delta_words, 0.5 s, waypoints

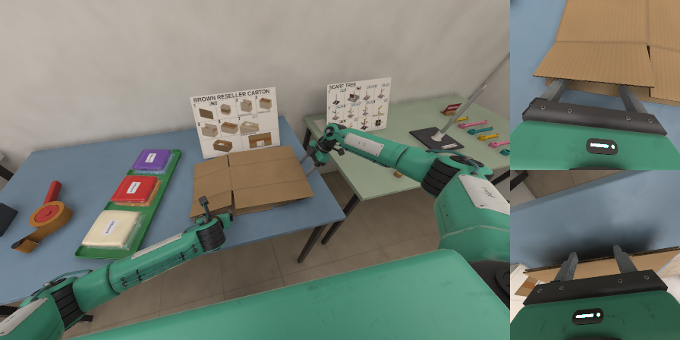R 230 648 582, -43 90 -8, 18 0 -98, 70. L -157 680 358, -14 72 68, 98 0 20, 100. Base. Head -11 49. Camera 699, 0 75 66, 100 0 0

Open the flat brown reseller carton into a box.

R left 45 up 56 near 9 tipnear 4 tipleft 20 open 1 L right 1 down 5 tipnear 1 open 1 B500500500
